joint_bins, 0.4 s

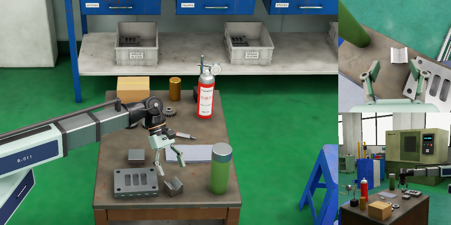R joints -52 87 100 96 -39 -89 -86, 563 420 72, 48 -41 -78, -66 -75 0, 74. Torso joints 578. Base. Camera 912 -866 1263, -22 78 -58, 96 28 1

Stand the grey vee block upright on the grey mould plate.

132 122 126 126 128 134 130 197 128 128 128 128
